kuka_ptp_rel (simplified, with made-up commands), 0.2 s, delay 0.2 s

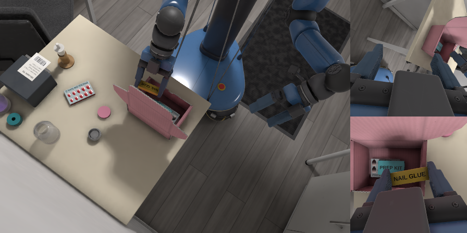R joints -17 5 109 -7 -82 12, 559 -96 106, 54 4 -84, 7 -100 0, 69. L joints 26 -1 121 39 -99 8, 484 255 152, 50 -45 -74, 17 -79 59, 94. Torso joints 690. Base. Camera 880 59 898, -33 -5 -94, -46 88 12

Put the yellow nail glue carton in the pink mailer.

R: PTP_REL {A1 -2.18, A2 2.81, A3 -4.00, A4 -2.40, A5 -0.88, A6 5.28}
R: GRIP(66.8)
L: PTP_REL {A1 -0.02, A2 -0.08, A3 0.17, A4 -0.01, A5 -0.03, A6 0.04}
